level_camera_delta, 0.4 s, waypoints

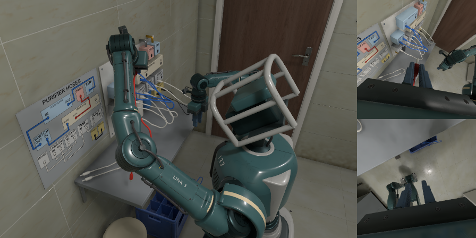R 95 706 1030, 1 100 2, 57 -2 82, 28. L -148 381 879, 3 66 75, 100 0 -4, 13. Base. Camera 1763, 1 56 83, 100 -1 0

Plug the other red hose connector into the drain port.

R457498465485546485500 L500500500500500500487
